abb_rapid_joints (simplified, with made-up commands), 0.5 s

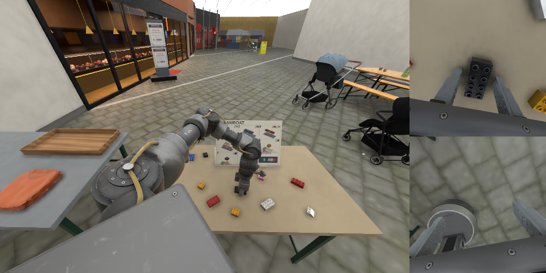R joints 106 52 -121 106 -70 5 142, 487 -399 162, 0 0 -100, 0 -100 0, 110. L joints 81 41 -111 93 -64 -8 94, 505 327 22, 0 0 -100, -74 -67 0, 52. Torso joints 754. Base. Head 56 36. Camera 99 73 696, 45 67 -59, 83 -55 0
T_ROB_R: MoveAbsJ [106.1,52.3,-120.9,105.8,-70.1,4.6,141.7], v10, fine, tool0;
T_ROB_R: g_MoveTo 110.0;
T_ROB_L: MoveAbsJ [81.4,40.8,-110.7,92.9,-64.0,-7.9,93.9], v10, fine, tool0;
T_ROB_L: g_MoveTo 51.7;
Set_torso [754.2];
Set_base [0.0,0.0,0.0];
Set_head [56.5,36.0];

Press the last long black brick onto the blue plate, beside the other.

T_ROB_L: MoveAbsJ [81.1,40.7,-110.8,92.5,-63.8,-7.9,93.6], v10, fine, tool0;
T_ROB_L: g_MoveTo 23.5;
Set_base [-0.1,0.0,0.0];
